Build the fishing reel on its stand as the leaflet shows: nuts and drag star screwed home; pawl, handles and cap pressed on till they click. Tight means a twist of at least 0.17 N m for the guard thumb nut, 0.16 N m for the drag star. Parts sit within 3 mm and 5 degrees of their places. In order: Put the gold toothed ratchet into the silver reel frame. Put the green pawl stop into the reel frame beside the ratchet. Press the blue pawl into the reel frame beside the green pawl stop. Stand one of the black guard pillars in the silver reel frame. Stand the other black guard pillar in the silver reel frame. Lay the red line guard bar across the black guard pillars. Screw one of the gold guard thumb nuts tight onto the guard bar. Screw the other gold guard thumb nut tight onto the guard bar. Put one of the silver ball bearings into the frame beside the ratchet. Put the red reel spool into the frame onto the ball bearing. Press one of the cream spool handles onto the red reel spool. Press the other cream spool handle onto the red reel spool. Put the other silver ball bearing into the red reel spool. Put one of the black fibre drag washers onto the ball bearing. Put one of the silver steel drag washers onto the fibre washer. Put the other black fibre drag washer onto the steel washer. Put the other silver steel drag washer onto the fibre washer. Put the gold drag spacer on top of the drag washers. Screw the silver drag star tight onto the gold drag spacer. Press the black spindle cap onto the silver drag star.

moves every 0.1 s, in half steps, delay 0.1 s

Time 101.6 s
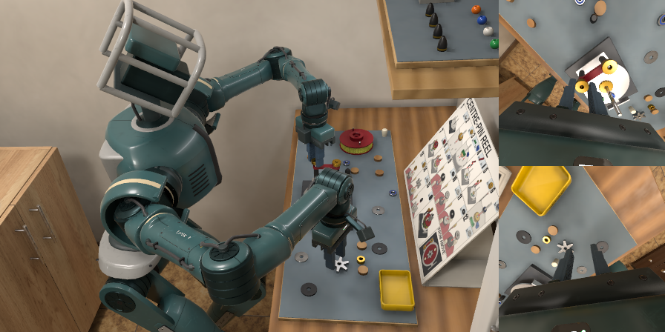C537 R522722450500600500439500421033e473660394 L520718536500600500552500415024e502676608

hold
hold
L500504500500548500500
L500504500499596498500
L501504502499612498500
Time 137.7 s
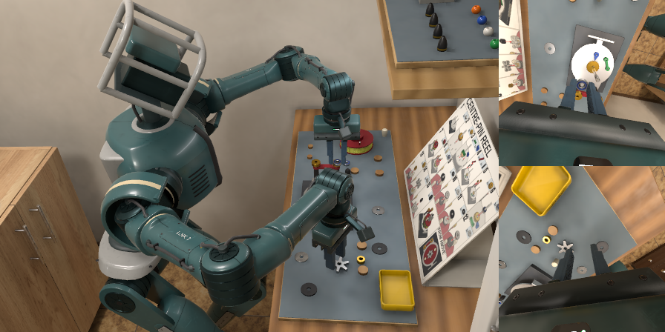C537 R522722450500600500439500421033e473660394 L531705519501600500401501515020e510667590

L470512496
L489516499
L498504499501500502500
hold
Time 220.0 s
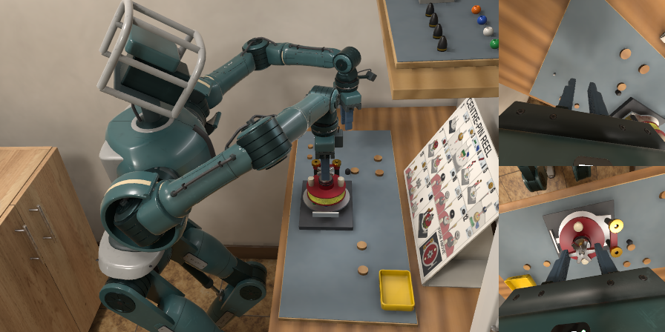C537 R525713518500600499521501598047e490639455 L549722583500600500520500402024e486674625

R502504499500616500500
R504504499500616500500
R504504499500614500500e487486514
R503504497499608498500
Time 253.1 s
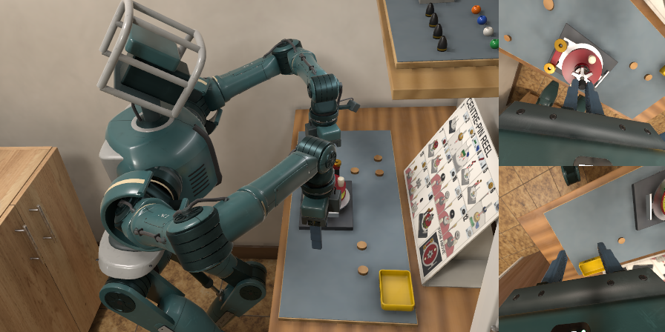C537 R514702451500600500528500596058e464641396 L524705518500600500520500402014e509663591

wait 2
L500502500
L499508498
L499512498
L499512498
L500510500
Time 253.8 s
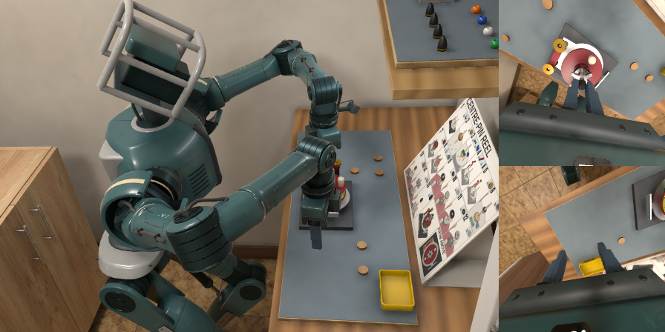C537 R514702451500600500528500596058e464641396 L524707517500600500520500402014e509663591

L500510500
L500512500
L500512500
L500512500
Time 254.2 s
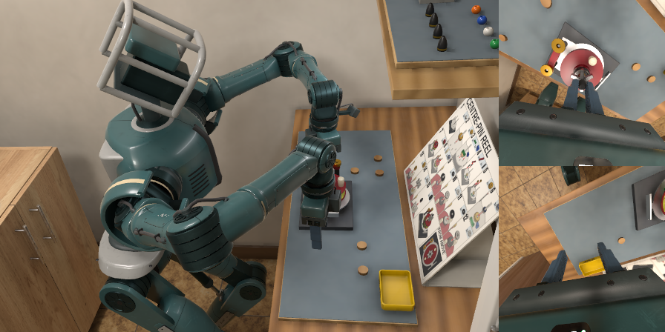C537 R514702451500600500528500596058e464641396 L524710518500600500520500402014e509665592

L500510500
L500514500
L500516500
hold
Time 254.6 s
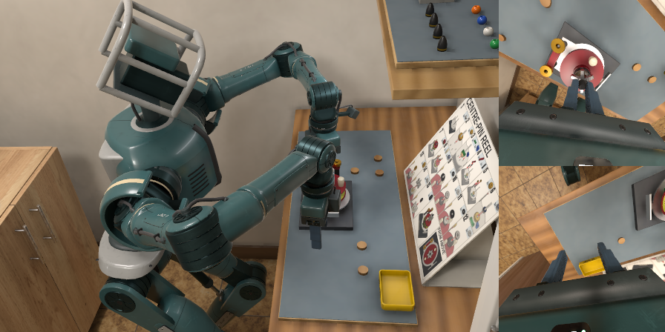C537 R514702451500600500528500596058e464641396 L524710518500600499520499402014e509665592

hold
L502506499501502502514
L502500499501502502509
hold
hold
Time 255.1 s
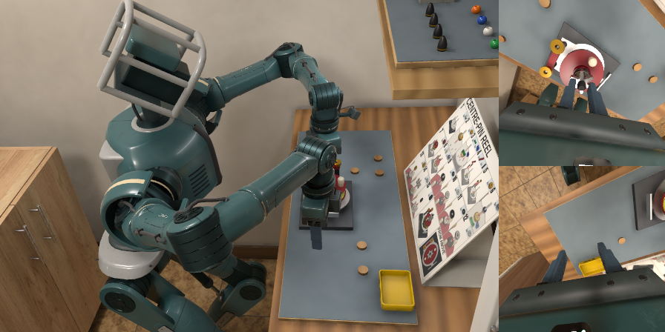C537 R514702451500600500528500596058e464641396 L525711517499600500519500402023e509666591

hold
L500498500
hold
hold
hold
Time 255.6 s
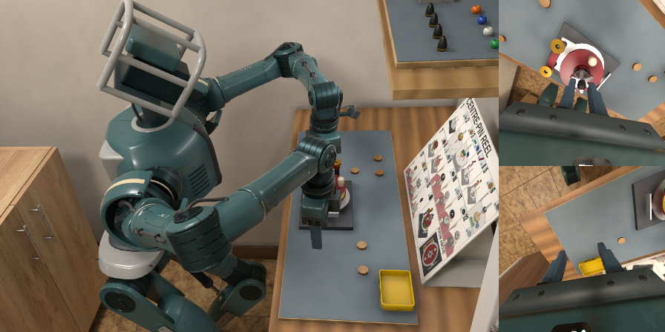C537 R514702451500600500528500596058e464641396 L524710517499600500519500402023e509665592

L499478504
L498456515
L493448542
L487450568
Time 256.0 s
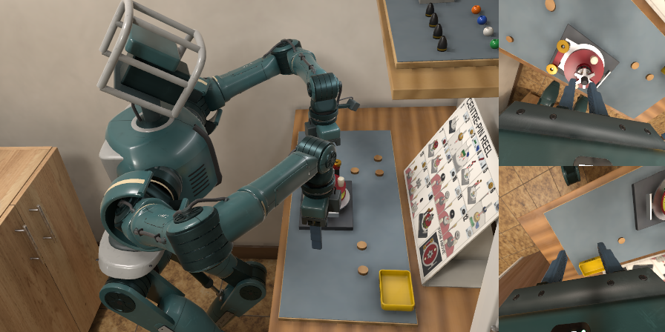C537 R514702451500600500528500596058e464641396 L524704520499600500520500402023e509663592

L484450582e461484568
L486454579e455474565
L489470562e459474552
L491486542e472488533
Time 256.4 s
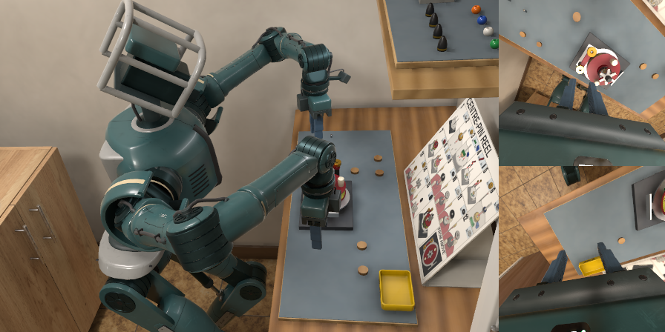C537 R514702451500600500528500596058e464641396 L521693538500600499520500402023e498658608

L495496520
hold
L500500500
hold
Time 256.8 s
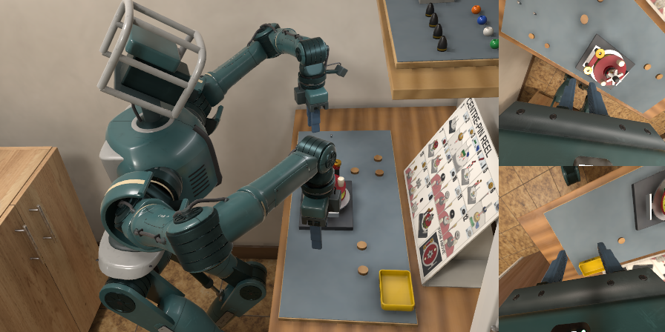C537 R514702451500600500528500596058e464641396 L520693541499600500520500402023e497658610

hold
hold
hold
hold
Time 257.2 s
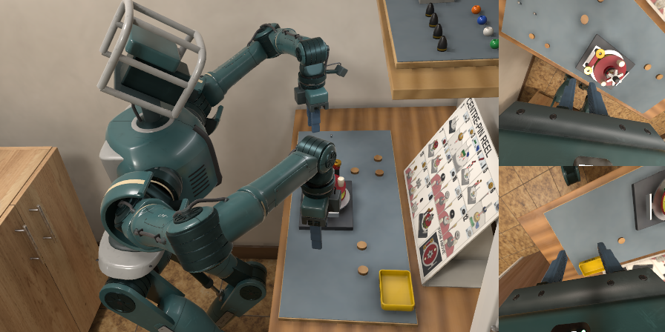C537 R514702451500600500528500596058e464641396 L520693541499600500520500402023e497658610

hold
hold
hold
hold
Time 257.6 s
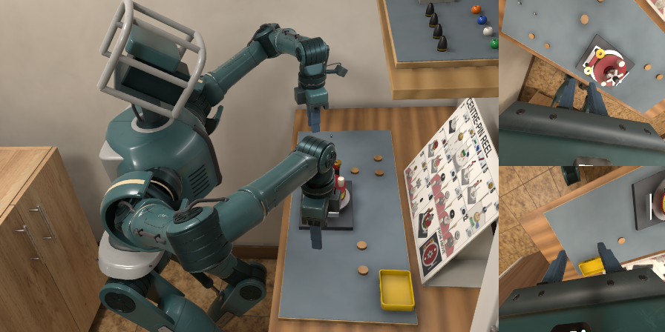C537 R514702451500600500528500596058e464641396 L520693541499600500520500402023e497658610

done
